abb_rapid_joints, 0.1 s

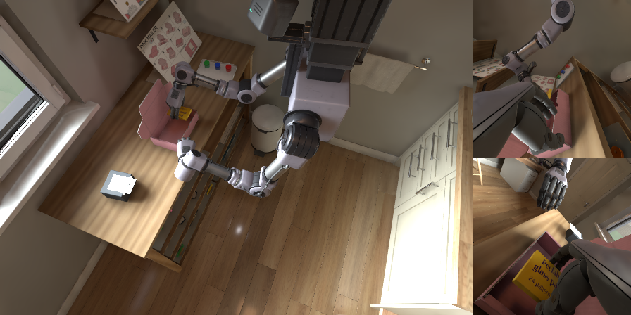R joints 39 -9 73 27 -93 -74, 623 -99 115, 17 -2 -99, 14 99 1, 66, tips 14 5 125, 24 86 125, 5 85 125, -12 43 56, -28 40 51. L joints 13 6 107 61 -88 -73, 509 121 122, 33 -34 -88, -5 93 -37, 35, tips 15 -21 125, 23 -71 125, 5 -72 125, -13 -72 121, -33 -73 110. Torso joints 659. Base. Camera 144 721 1286, 10 -46 -88, -98 -18 -2
T_ROB_R: MoveAbsJ [38.8,-9.0,72.8,27.1,-93.3,-74.4], vmax, fine, tool0;
T_ROB_R: g_MoveTo 65.5;
T_ROB_R: Set_thumb [14.3,5.3,124.6];
T_ROB_R: Set_index [24.1,86.5,125.2];
T_ROB_R: Set_middle [5.0,85.2,125.3];
T_ROB_R: Set_ring [-11.8,43.1,56.0];
T_ROB_R: Set_little [-27.8,40.2,51.1];
T_ROB_L: MoveAbsJ [12.9,5.7,107.4,61.5,-88.0,-72.9], vmax, fine, tool0;
T_ROB_L: g_MoveTo 35.3;
T_ROB_L: Set_thumb [14.9,-21.2,124.6];
T_ROB_L: Set_index [22.7,-71.3,125.5];
T_ROB_L: Set_middle [5.0,-71.7,125.4];
T_ROB_L: Set_ring [-13.0,-72.3,121.4];
T_ROB_L: Set_little [-33.4,-72.6,109.5];
Set_torso [658.8];
Set_base [0.0,0.0,0.0];

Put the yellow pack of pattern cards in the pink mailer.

T_ROB_R: MoveAbsJ [41.1,-13.5,64.5,22.8,-86.6,-74.5], vmax, fine, tool0;
T_ROB_R: g_MoveTo 50.4;
T_ROB_R: Set_thumb [14.3,17.2,124.7];
T_ROB_R: Set_index [23.8,83.5,125.2];
T_ROB_R: Set_middle [5.0,76.6,124.1];
T_ROB_R: Set_ring [-11.7,43.2,56.1];
T_ROB_R: Set_little [-27.6,40.3,51.1];
T_ROB_L: MoveAbsJ [12.8,5.8,107.4,61.6,-88.0,-72.9], vmax, fine, tool0;
T_ROB_L: g_MoveTo 35.9;
T_ROB_L: Set_thumb [14.9,-21.0,124.2];
T_ROB_L: Set_index [22.2,-71.2,125.4];
T_ROB_L: Set_middle [5.0,-71.5,125.5];
T_ROB_L: Set_ring [-12.5,-71.5,121.3];
T_ROB_L: Set_little [-33.4,-72.5,109.6];
Set_base [0.2,0.1,0.0];
